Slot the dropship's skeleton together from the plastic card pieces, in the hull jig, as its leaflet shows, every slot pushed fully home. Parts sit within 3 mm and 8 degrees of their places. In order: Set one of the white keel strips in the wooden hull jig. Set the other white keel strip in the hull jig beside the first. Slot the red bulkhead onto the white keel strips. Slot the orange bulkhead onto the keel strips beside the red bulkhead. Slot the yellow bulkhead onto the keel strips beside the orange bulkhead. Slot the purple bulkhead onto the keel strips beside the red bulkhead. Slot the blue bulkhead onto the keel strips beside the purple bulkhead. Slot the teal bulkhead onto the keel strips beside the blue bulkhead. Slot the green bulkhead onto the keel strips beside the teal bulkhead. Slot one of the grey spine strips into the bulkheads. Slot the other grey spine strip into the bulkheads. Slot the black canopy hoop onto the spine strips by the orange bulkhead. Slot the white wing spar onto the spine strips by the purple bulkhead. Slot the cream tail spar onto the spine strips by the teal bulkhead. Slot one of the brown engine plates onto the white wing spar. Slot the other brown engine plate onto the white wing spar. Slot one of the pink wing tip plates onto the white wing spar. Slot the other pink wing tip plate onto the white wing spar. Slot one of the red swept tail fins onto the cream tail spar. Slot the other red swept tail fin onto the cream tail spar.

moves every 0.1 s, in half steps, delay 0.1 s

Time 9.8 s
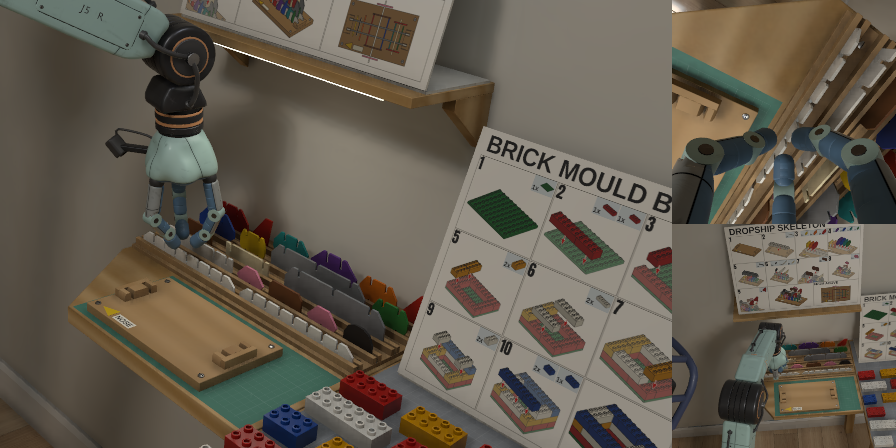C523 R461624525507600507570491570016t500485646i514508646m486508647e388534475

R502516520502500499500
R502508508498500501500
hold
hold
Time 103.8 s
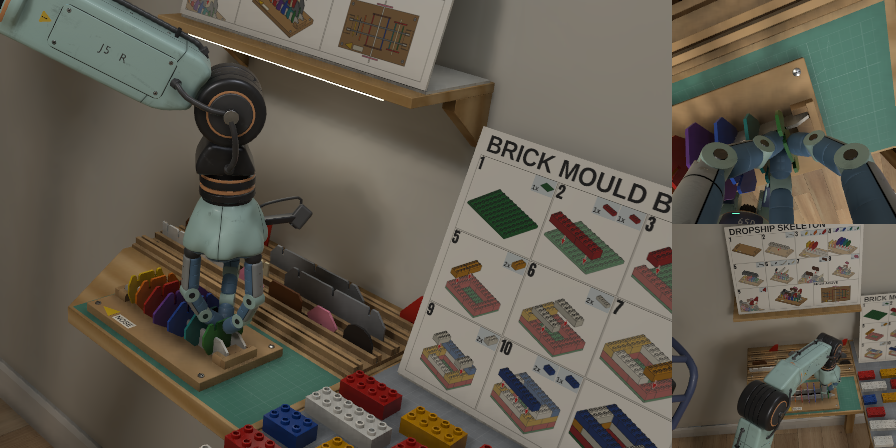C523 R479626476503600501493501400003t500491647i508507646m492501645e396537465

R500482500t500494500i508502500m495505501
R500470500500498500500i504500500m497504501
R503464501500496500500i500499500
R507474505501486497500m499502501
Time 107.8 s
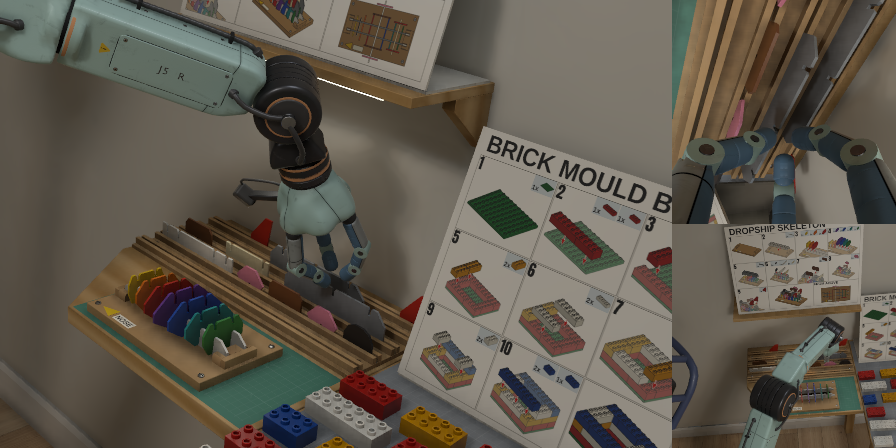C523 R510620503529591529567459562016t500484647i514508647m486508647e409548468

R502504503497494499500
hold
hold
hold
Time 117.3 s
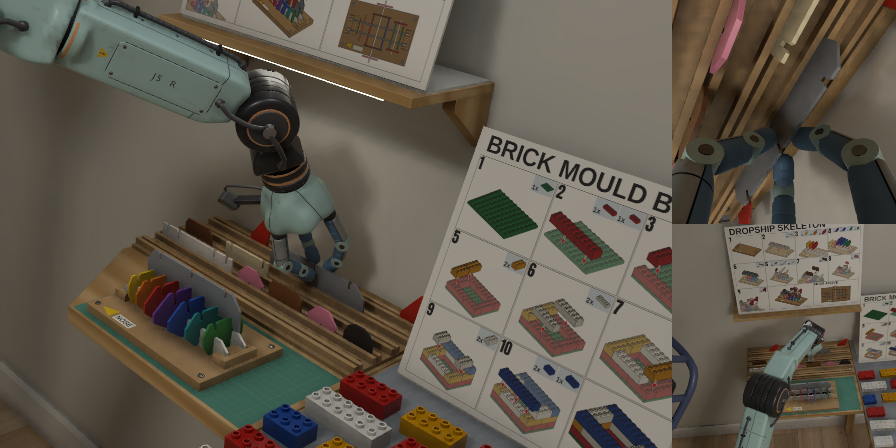C523 R505627520531590532563455563015t500485647i514508647m487507647e407547474

Rt500505500i495497500m505497500
Rt500500499m505497500
Ri495497499m505497499
Ri494496499m506496499
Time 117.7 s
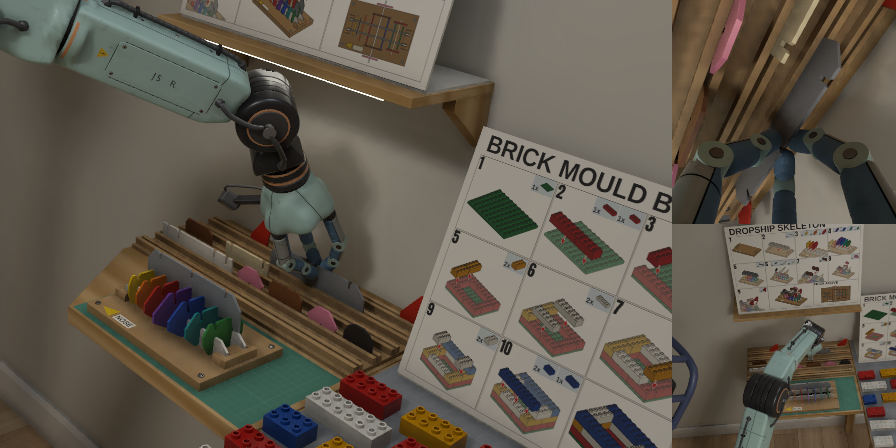C523 R505627520531590532563455563006t500488647i509506648m491506648e407547474

Rt500515493i484490489m516490489
Rt500527484i471483474m529483474
Rt500534476i464479459m536479459
R500496500502500499500i465479461
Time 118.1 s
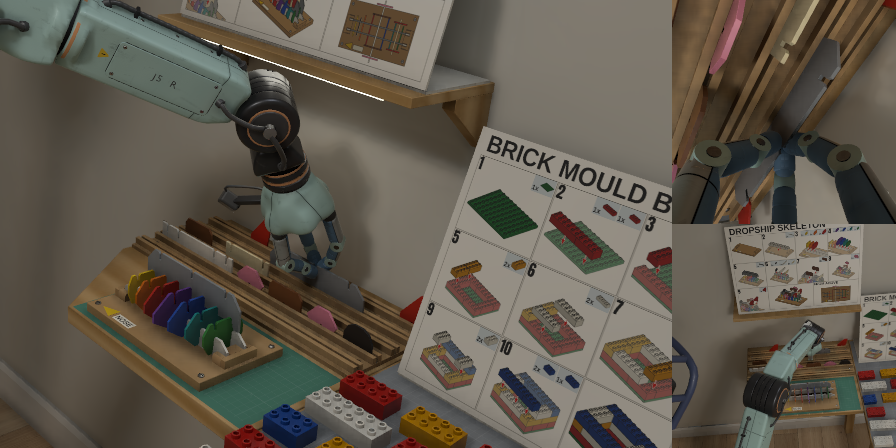C523 R505627520531590532563456564000t500490646i506504646m495504647e407547474

R500492500504500495500m535479461
R498484497506500494500
R494476494508500493500
R482466481502500496500t500528481i468480467m531480467
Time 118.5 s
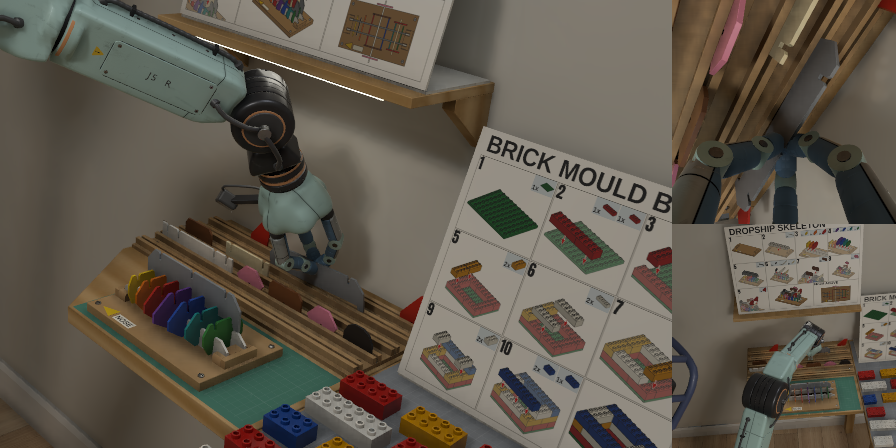C523 R504626520533588534562453563000t500492645i505504646m496504646e405546473

R463458464495500503500t500524485i471482473m528482473
R442456453490500510500t500524484m528482473
R432458447486498515500t500526483i470482472m529482472
R424454440483498519500t500527482i470482471m530481471
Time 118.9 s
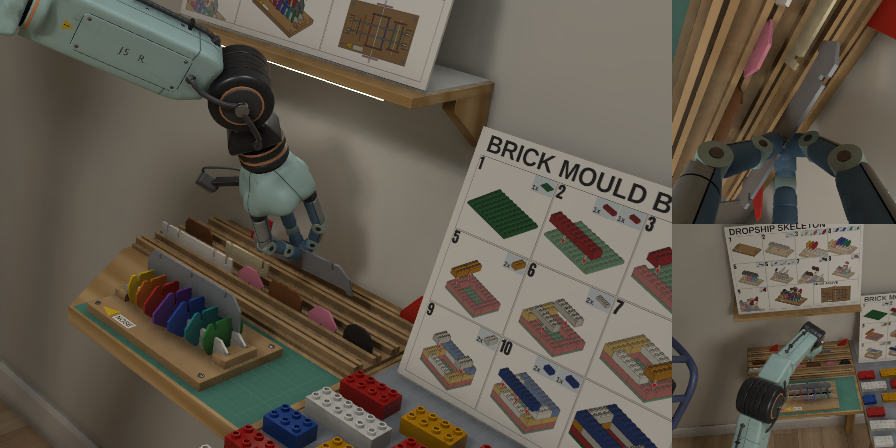C523 R497618513531589532563455564000t500491646i505504646m496504646e398539470

R423456439483500519500t500527481i469482469m530481469
R423456439482500517500t500528480i468481468m531481468
R422456437481500518500i468481467m532480467
R427470443482500517500t500529479i467480466m532480466
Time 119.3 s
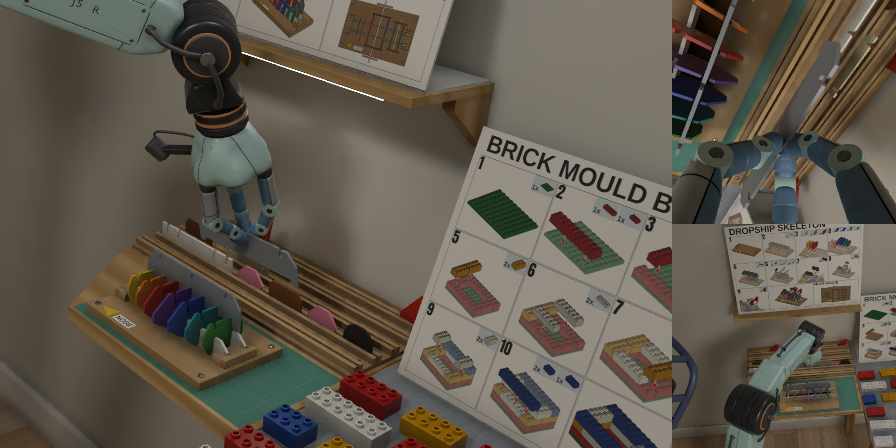C523 R480608500520596521567471568000t500491646i505504646m496504646e386531465

R439496450484500516500t500530478i467480465m533480465
R452520461487500514500i466480464m533479464
R469534474492500509500t500531477i465479463m534479463
R482536485m534479462
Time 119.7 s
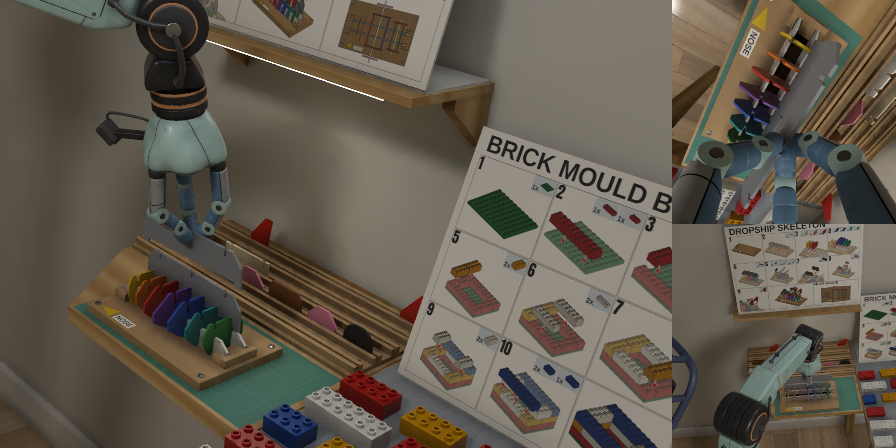C523 R466607488510599510570486570000t500491646i505504646m496504646e378527463

R493528495
R498518501
R500508500
hold
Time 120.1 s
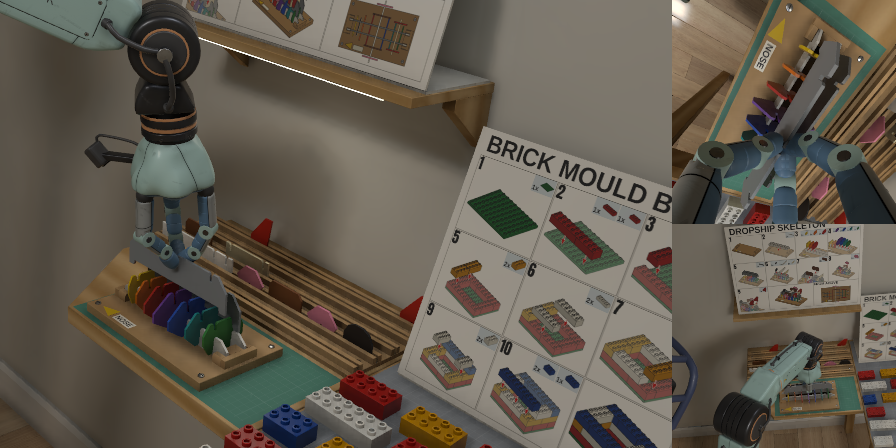C523 R464613487508599508570489571000t500491646i505504646m496504646e378527463

hold
hold
R500502500500502500500
R500504500501506502500
R500508500501506502500
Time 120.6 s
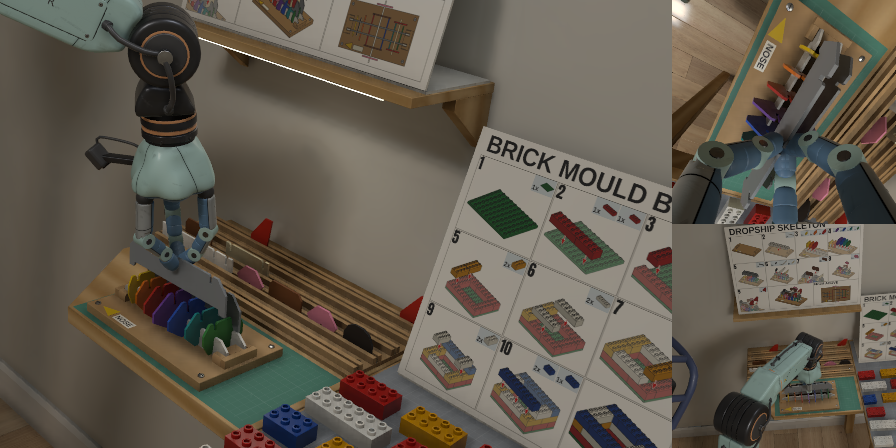C523 R464613486508599508570489570000t500491646i505504646m496504646e378527463

R500510500
R500512500
R500512500
R500512500
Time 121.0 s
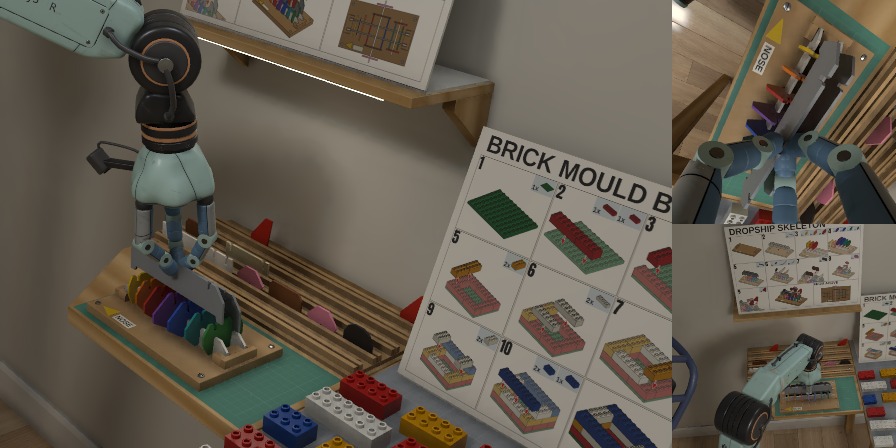C523 R464615486507599508572489568000t500491646i505504646m496504646e379528463

R500510500
R500510500
R500512500
R500512500
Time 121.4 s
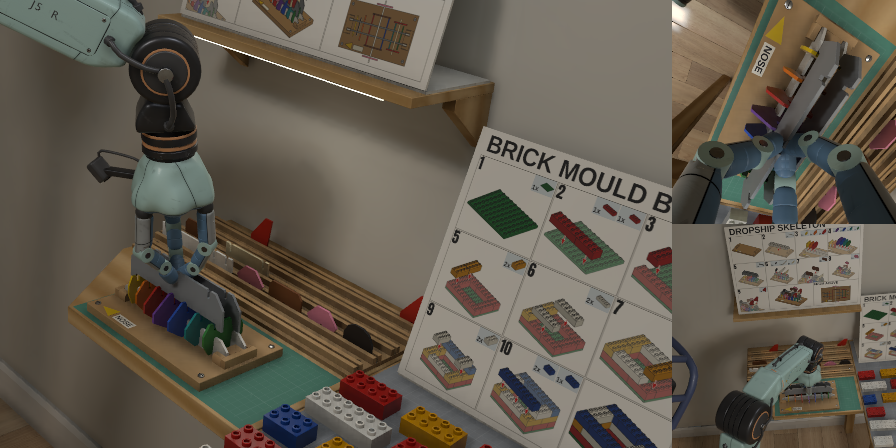C523 R464618486507599508572489568000t500491646i505504646m496504646e380528463

R500510500
R500508500
hold
hold
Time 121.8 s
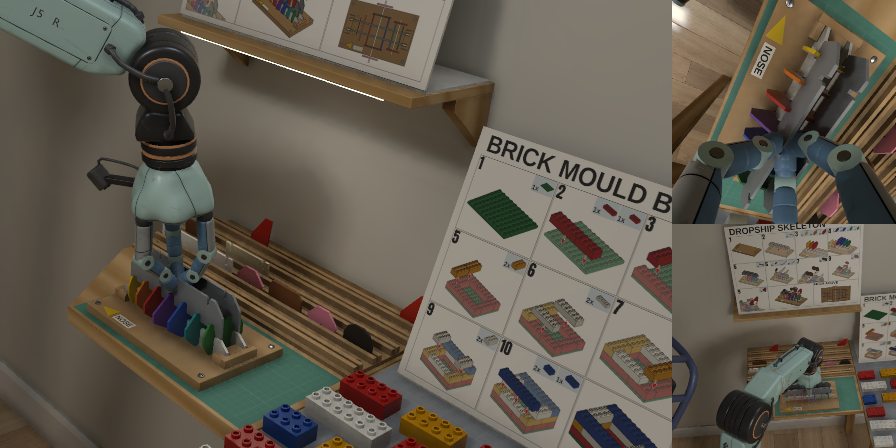C523 R464620486507599508572489568000t500492645i505504646m496504646e380528464

R500502500t500519489i478487482m522487482
R500500500t500502499i497498499m502498499
Rt500498500i501501500m499501500
R500498500t500496500i503501500m497501500
R500492500t500492499i507504499m492504499
R500484500t500491500i507503500m492503500
R503470501t500494500
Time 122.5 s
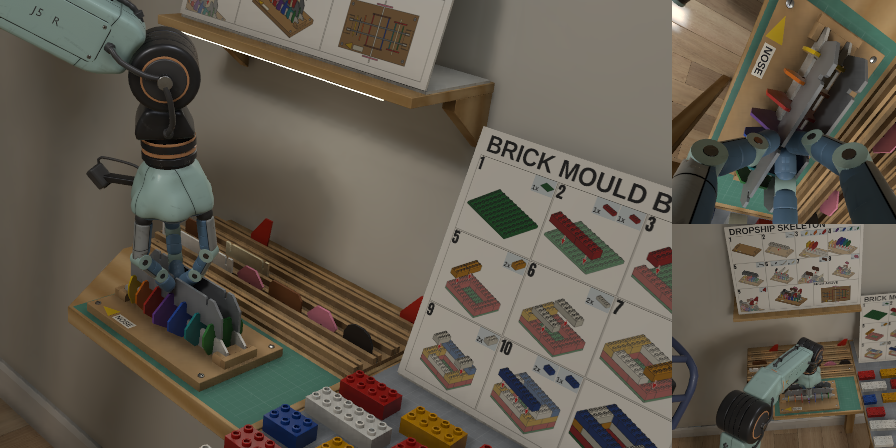C523 R464619486507599508572489568007t500486646i509506646m492506646e380528464

R509462499t500501501i502501501m498500501
R536476498502500499500
R565492497504498495500
R588500495506498494500
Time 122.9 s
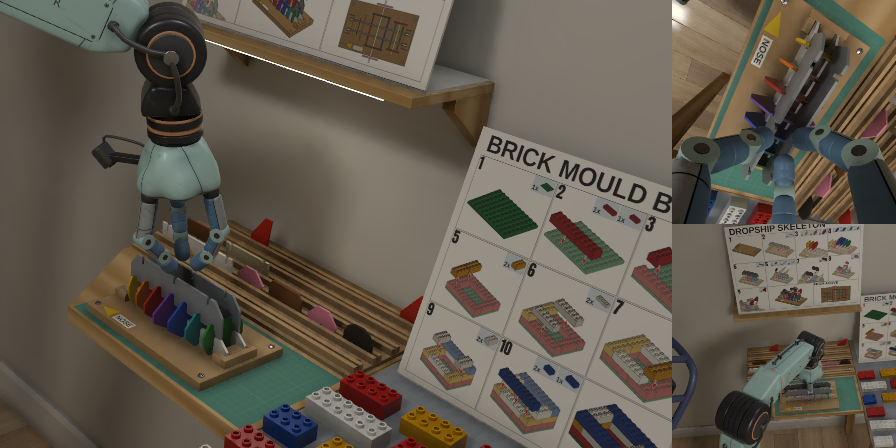C523 R469612486508599509572488568016t500483647i514508647m487508647e384530464

R595502493507500492500
R598514494507500492500m499500500
R601524495507498492500
R601530495508498491500
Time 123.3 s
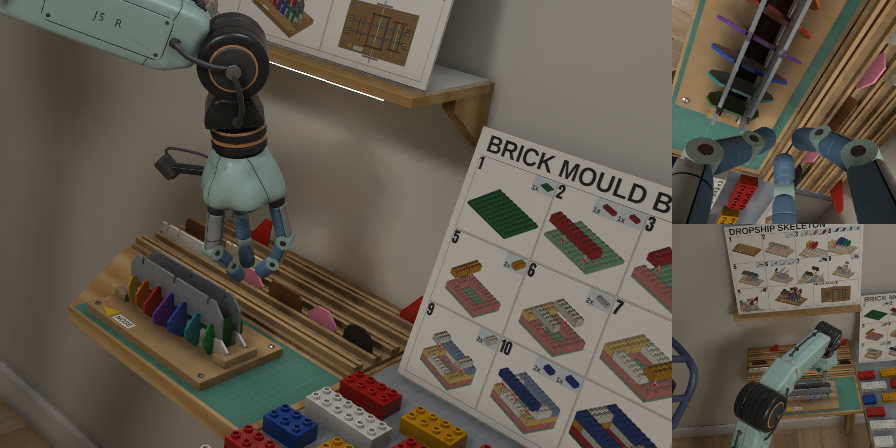C523 R487613485512598514571482568016t500484647i514508647m487508647e396536465

R594530494507500489500
R587528494506500490500
R574524496505500493500
R561520497504498495500
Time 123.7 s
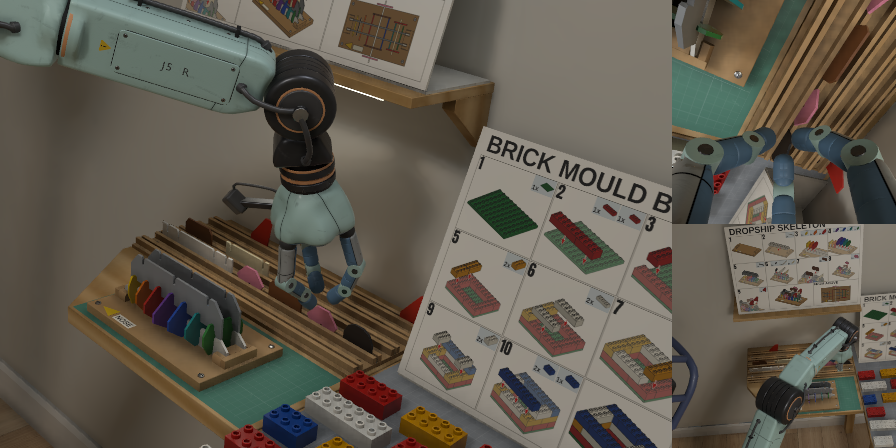C523 R508619484517597519569475568016t500484647i514508647m486508647e412550464

R547516498504498495500
R530512499501500497500
R511508498
R503504501
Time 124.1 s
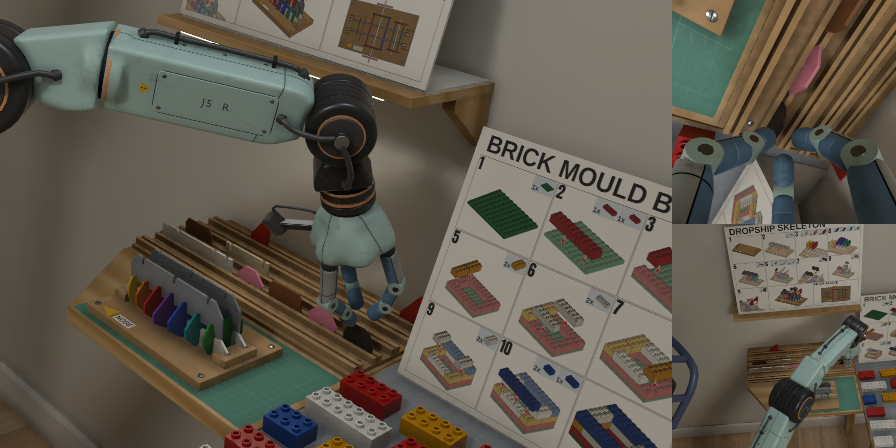C523 R518623484519596520568472568016t500484647i514508647m486508647e420560464

hold
R500500500498500501500
hold
R500500500500500500500
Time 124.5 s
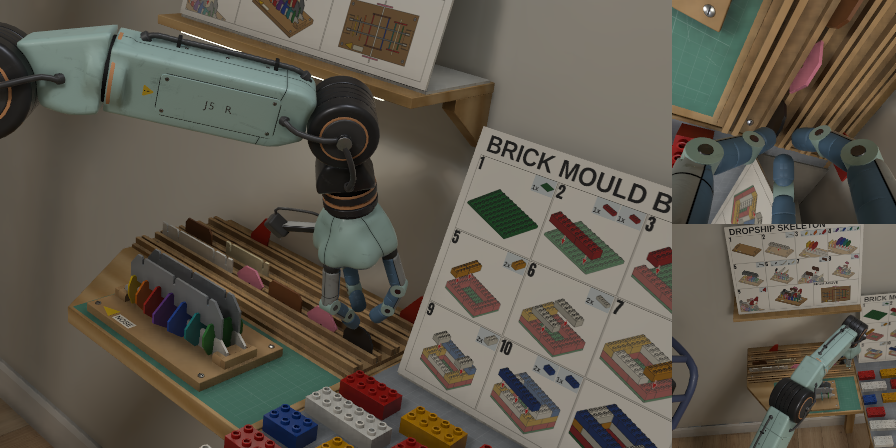C523 R519623484519596520568473568016t500484647i514508647m486508647e421561464

hold
R500504500498500501500
R501510502497500502500
R501518502498500504500
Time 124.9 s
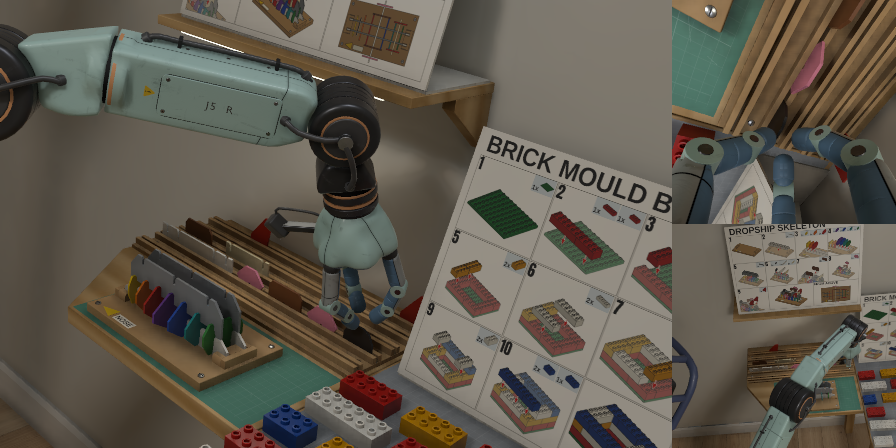C523 R519624484519596519568473568016t500484647i514508647m486508647e421561464

R498522501496500505500
R498520501
R501512502498500501500
R500506500498500501500
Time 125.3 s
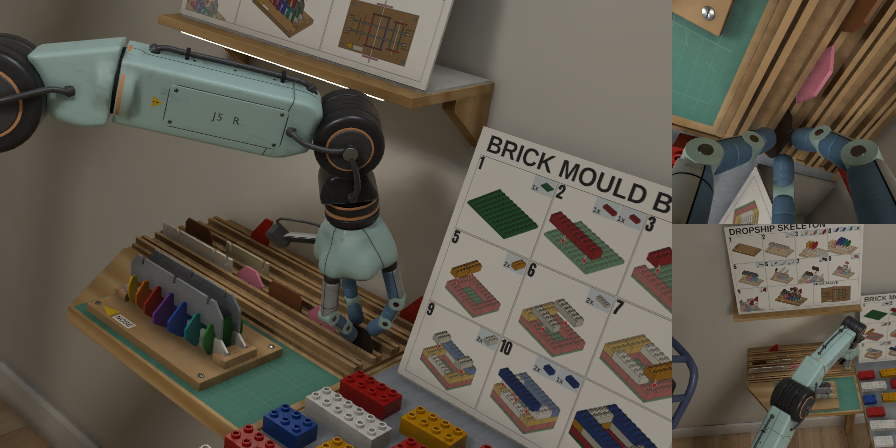C523 R518628484516597517569476569016t500484647i514508647m486508647e422563465

R500502500
hold
Rt500505500i496497500m505498500
hold
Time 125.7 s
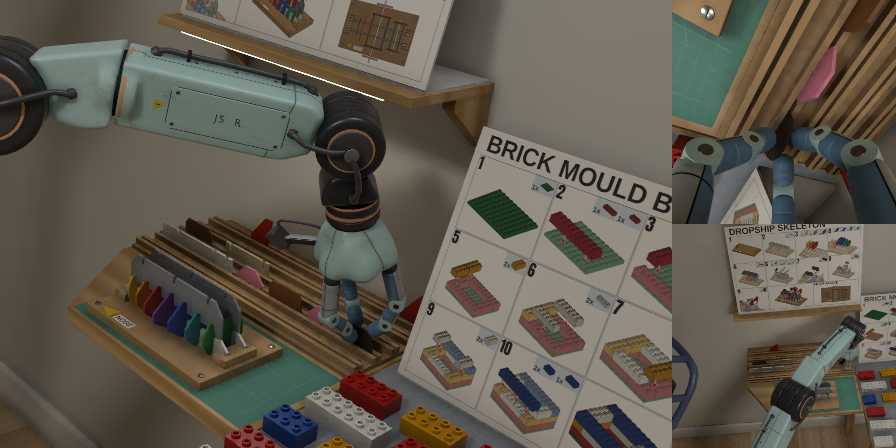C523 R519629484516597516569477569016t500484647i513508647m486508647e423564465

Rt500505500i495497500m505498500
Rt500505500i495497500m505497500
Rt500501500i495497500m505497500
Ri494496499m505496499
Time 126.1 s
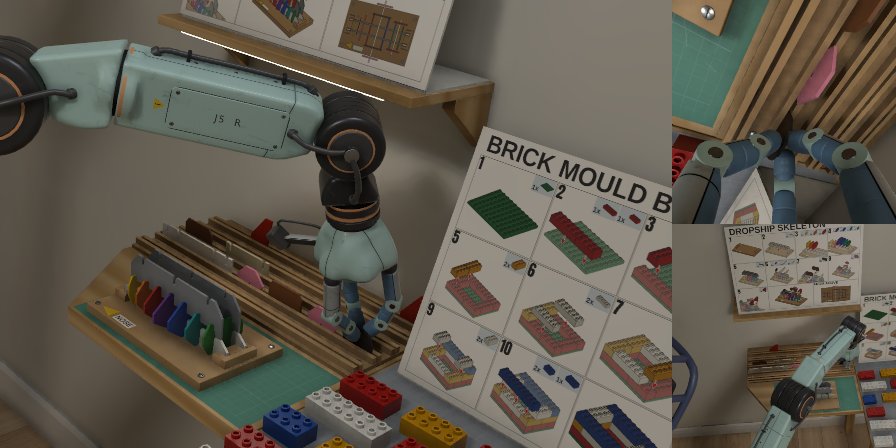C523 R519628484516597516569477569005t500489647i509506648m491506647e423564465

Rt500508496i491494494m509494494
Rt500521488i477486481m523486481
Rt500532478i466480465m534480465
Rt500533475i464479461m536479461
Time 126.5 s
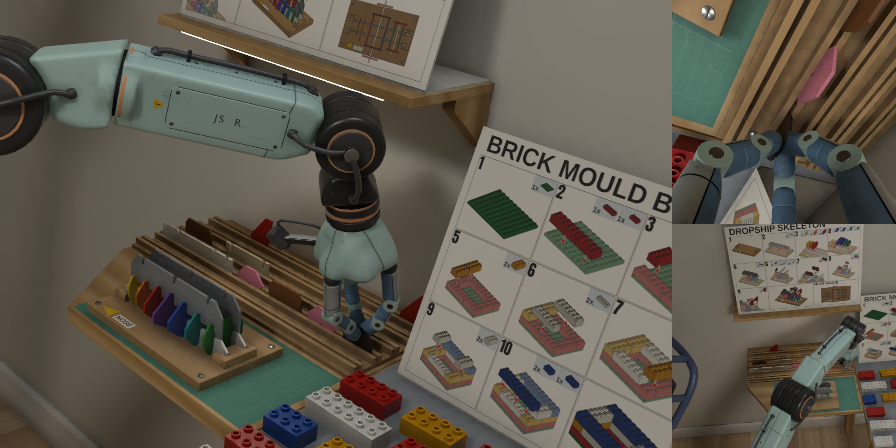C523 R518629484516597516569477569000t500491646i505504646m495504646e423564465

Rm535479462
R501492502503500498500
R500484500504500495500
R494476501505506497500
R485472506504512500500
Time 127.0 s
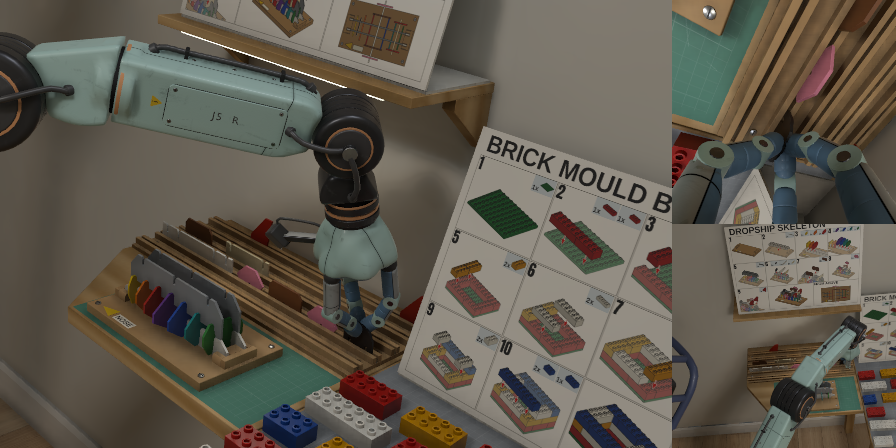C523 R518627484517597517568475569000t500492646i505504646m495504646e422562464

R475468508504518502500
R464468509501524506500
R455472510501530509500
R451480512501532509500
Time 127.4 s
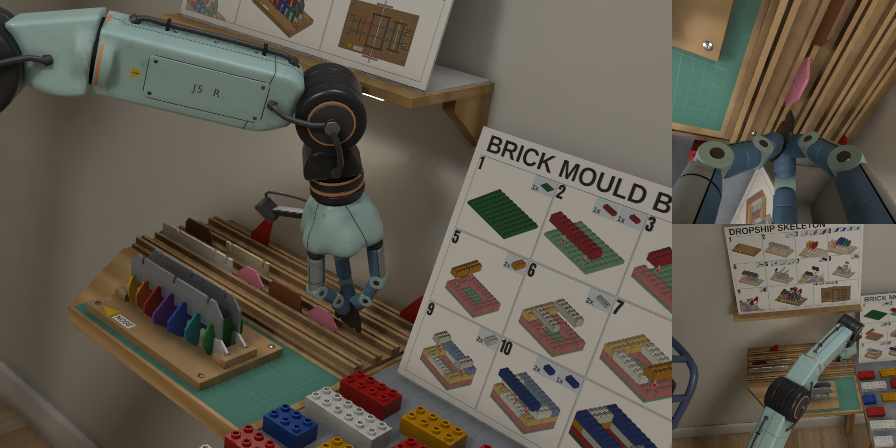C523 R513620486518597517577475558000t500492646i505504646m495504645e416555465

R450482513502534511500
R448482514502536511500
R450484513499536510500
R450484513499536510500
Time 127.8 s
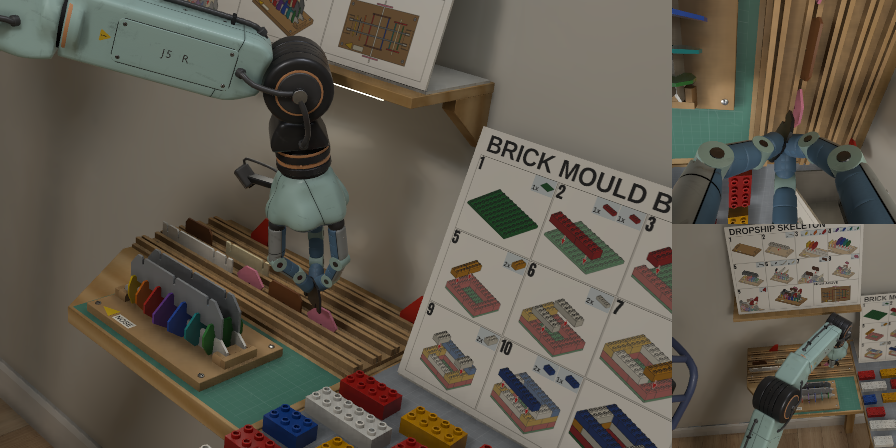C523 R502616488516598514591480537000t500492646i505504646m495504645e408546466

R450484513501536509500
R449482511500536507500
R450482513498536508500
R450484513498536508500
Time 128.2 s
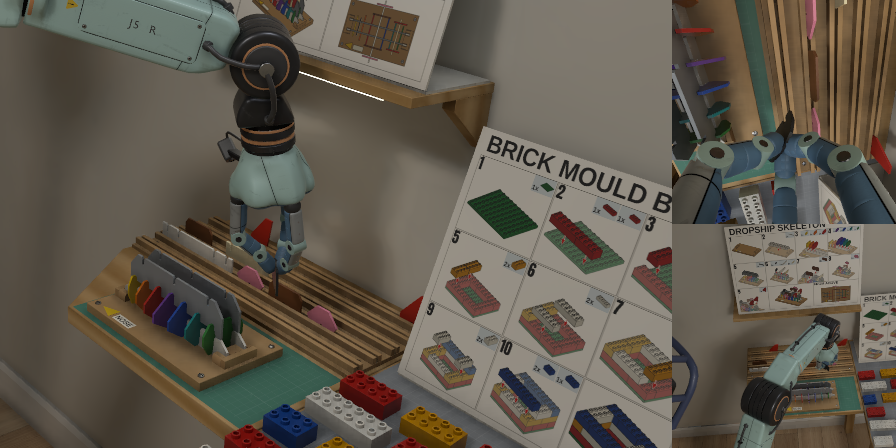C523 R491613491513599510598486510000t500492646i505504646m495504645e399539467

R450484513500536507500
R448484514500536507500
R448486514498536508500
R450488513497536506500
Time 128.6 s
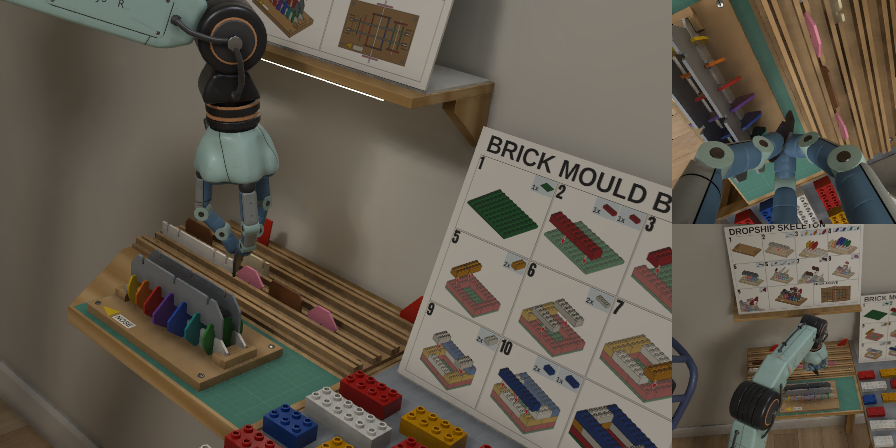C523 R478609494510599505598491480000t500492646i505504646m495504645e390533467

R449494511499538505500
R449498511499538505500
R448500514496536505500
R450500513496536505500
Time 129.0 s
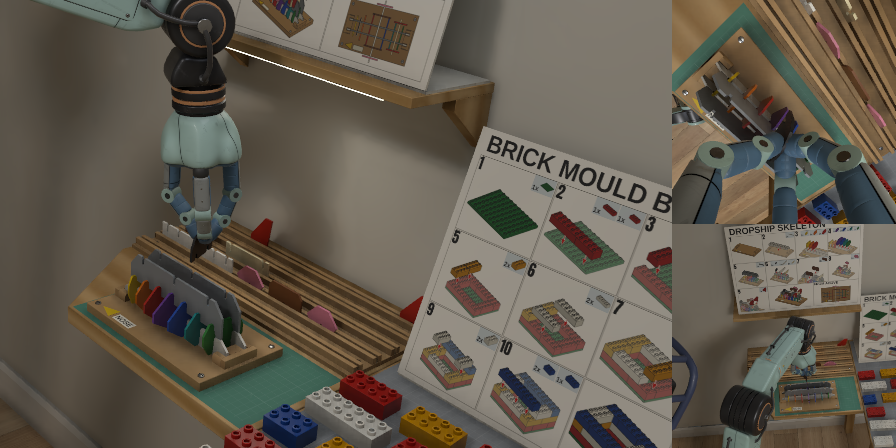C523 R469608496507600501590494457000t500492646i505504646m495504645e384530467

R456502512498532504500
R460502511498528504500
R466500508498524504500
R475500505498518501500
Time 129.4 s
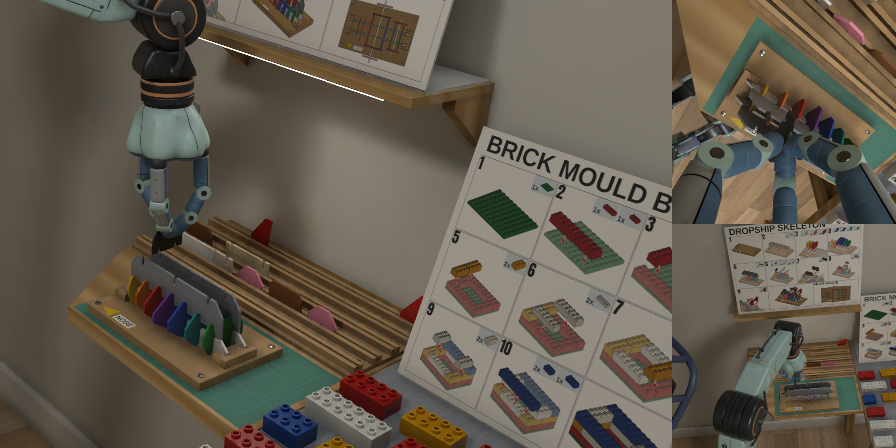C523 R458608498505600497577495436000t500492646i505504646m495504645e379528466

R486508504498510501500
R495512503
R498510501
R500504500501500502500
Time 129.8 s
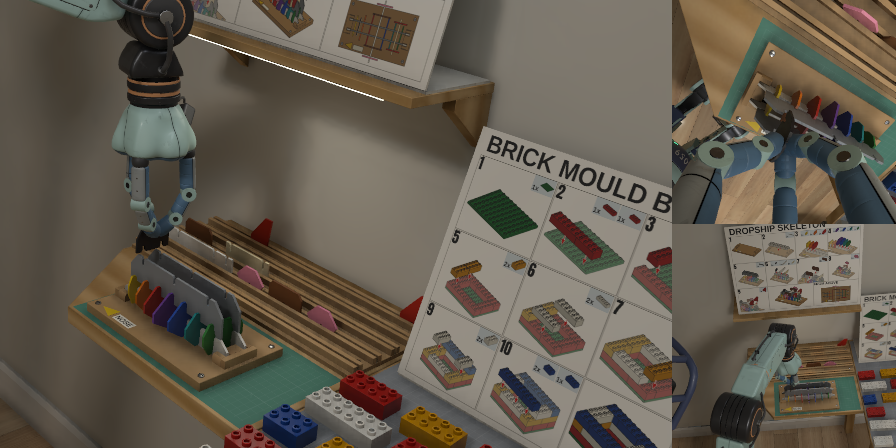C523 R455610499504600495571494430000t500492646i505504646m495504645e377527466

hold
hold
R500500500499500498500
R500502500497500495500
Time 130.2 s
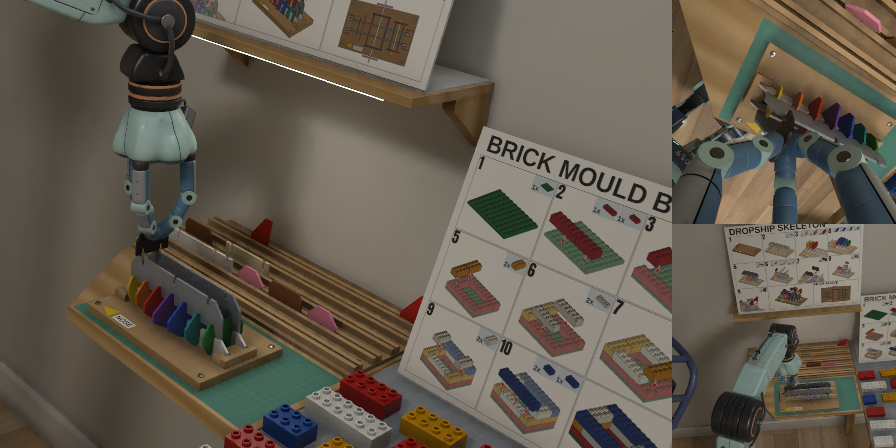C523 R455610499503600496571495430000t500492646i505504646m495504645e377527466

R501506502495500491500
R501508502496500493500
R500510500
R499510498
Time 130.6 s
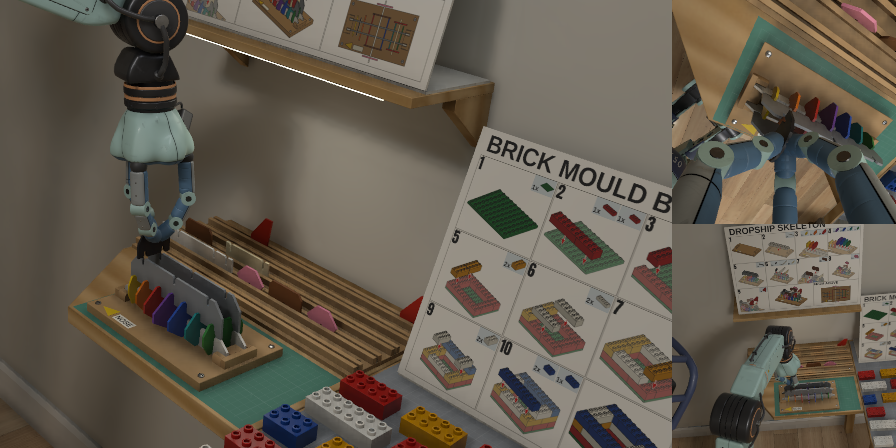C523 R455611499507599493571490430000t500492646i505504646m495504645e376527466

R500510500
R500512500
R500512500
R500510500
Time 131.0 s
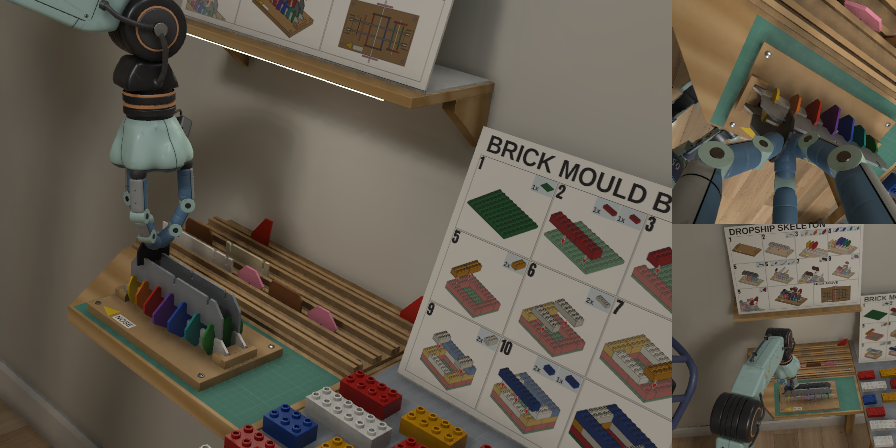C523 R455614499508599493571490430000t500492646i505504646m495504645e377527466

R500510500
R500510500
hold
R500504500
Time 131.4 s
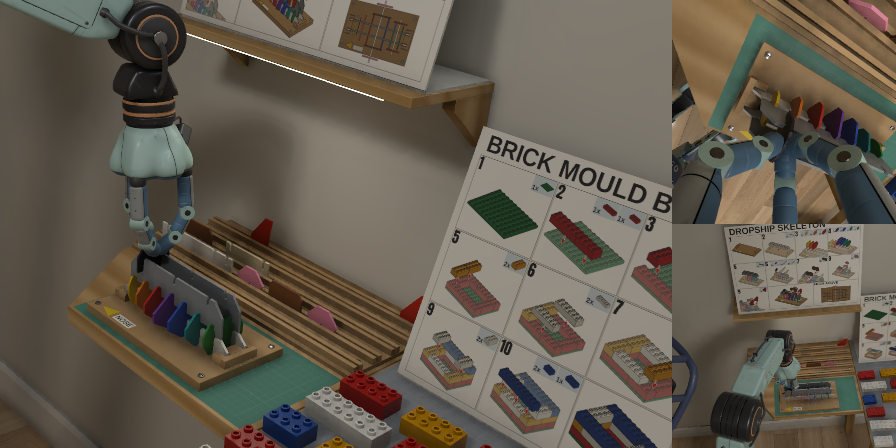C523 R455616499508599493571490430000t500492645i505504646m495504645e377527466

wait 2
R500502500t500530478i466479464m534479464
R500500500t500521486i475484477m525484477
Rt500503496i495496494m505496494
R502498499t500492501i509504501m491504501
R500490500t500491501i510505501m490505501
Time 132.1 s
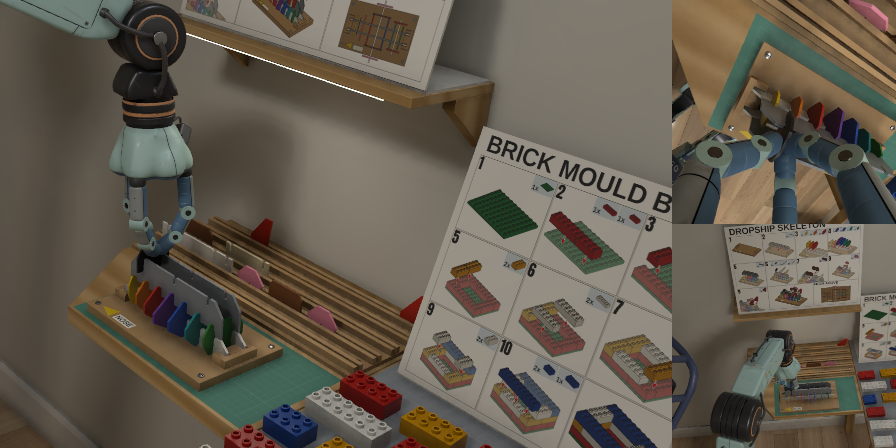C523 R455616499508599493571490430000t500489645i506504645m494504645e377527466

R500482500t500492501
R499472503500498500500t500496501
R500466504500494500500t500501500i500499500m500499500
R503476512502486499500t500507498i493495497m507496497
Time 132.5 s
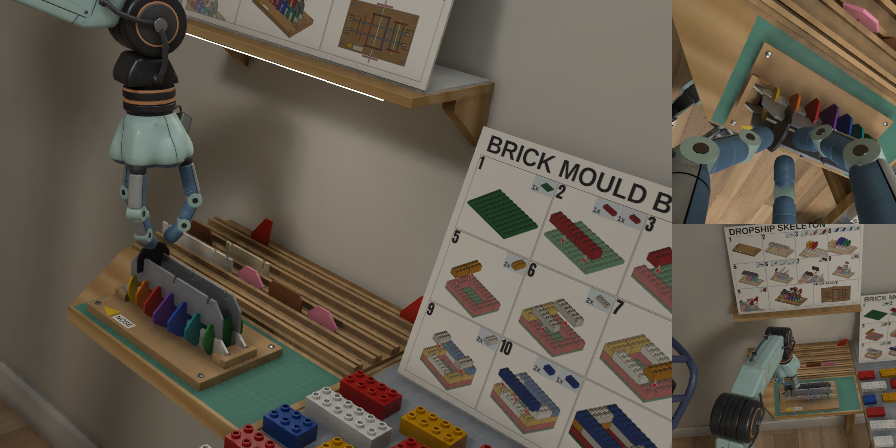C523 R455611499508599493571490431019t500481647i515509646m485509646e376527466

R505492520502476499500t500501500i500499500m500499500
R507500528502468499500t500507497i492495496m508496496
R509502532503464501500t500499501i503502502m497502502
R506502531502464499500
